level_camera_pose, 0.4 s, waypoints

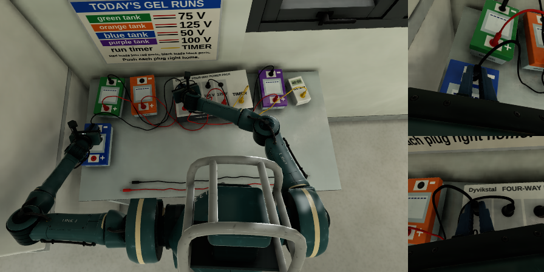R -94 1069 572, -25 70 67, 94 1 35, 12. L -475 1090 387, -5 69 73, 100 1 6, 12. Base. Camera 1193, 0 95 30, 100 0 0
R477767393475570567594501535012 L381772347495569573600501506012 B500500500

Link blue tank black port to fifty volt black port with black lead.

R477769393475570567594501535001 L381775347495570571600501506000
